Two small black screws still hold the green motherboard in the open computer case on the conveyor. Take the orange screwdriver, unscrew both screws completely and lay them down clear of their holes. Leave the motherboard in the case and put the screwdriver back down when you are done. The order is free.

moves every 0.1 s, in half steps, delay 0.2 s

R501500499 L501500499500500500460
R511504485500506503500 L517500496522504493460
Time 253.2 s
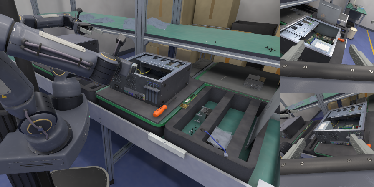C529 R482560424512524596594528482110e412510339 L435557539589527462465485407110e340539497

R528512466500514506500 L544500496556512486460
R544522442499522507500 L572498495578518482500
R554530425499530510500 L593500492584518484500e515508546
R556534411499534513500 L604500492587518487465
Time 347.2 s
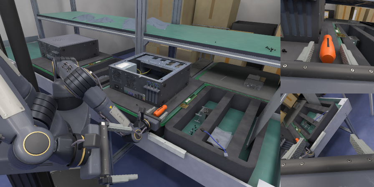C529 R497592337578546541515550415110e404509344 L529635449560500580580500440063e447573401

hold
L494488495497500503500
L488476486493500505500
L481462480488500508500
L479456478484500512500
L481452480478500515500
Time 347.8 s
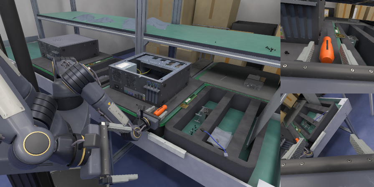C529 R497592337578546541515550415110e404509344 L528632447560504580580500439063e445569401

L483454482475500518500
L483456482474500520500
L485456484474500520500
L484456485474500520500
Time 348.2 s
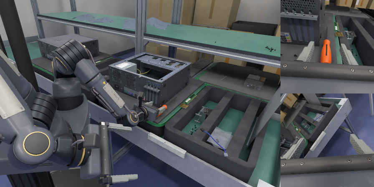C529 R496592337578546541515550415110e404509344 L524623442559525577579500439063e441550407

L485456484475500518500
L486462485480500517500
L490470491482498514500
L493484496
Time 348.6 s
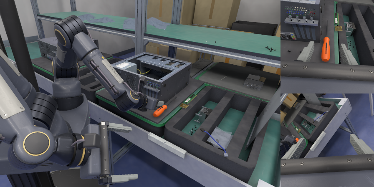C529 R496592337578546541515550415110e404509344 L521613438554546570579500439063e439532419

hold
L497498500500500500500
L499498501
hold
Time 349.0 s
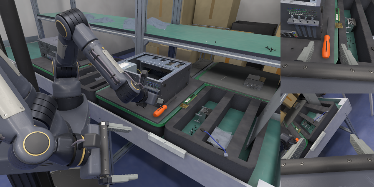C529 R496592337578546541515550415110e404509344 L520611437551553568580500440063e439527425

hold
hold
hold
hold
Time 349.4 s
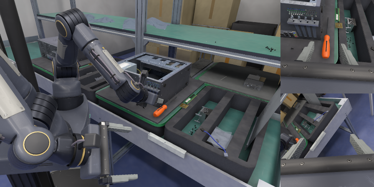C529 R497592337578546541515550415110e404509344 L520611437551553568580500440063e439527425

hold
hold
hold
hold
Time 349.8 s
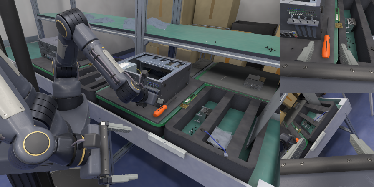C529 R496592337578546541515550415110e404509344 L520611437551553568580500440063e439527425

done
